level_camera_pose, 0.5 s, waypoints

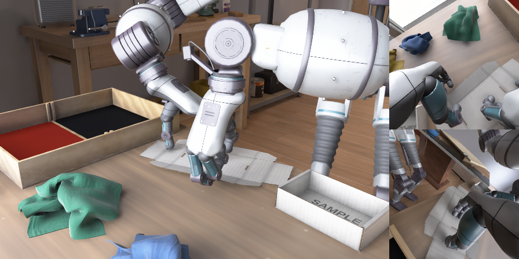R -18 378 827, -3 100 0, 91 3 -41, 63, tips 22 17 153, 30 98 154, 6 101 154. L 53 361 697, 29 85 44, 47 -53 71, 33, tips 23 -19 140, 24 -92 141, 8 -54 93. Camera 401, 0 38 93, 100 0 0
R496594457497600500591503459063t500500500i500500500m500500500 L513590424529585544547447571033t500500500i500500500m500500500

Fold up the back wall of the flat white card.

R495600458492600502591508460068i501513501m500498500 L516592429528587542548450572035i499495501m500499501
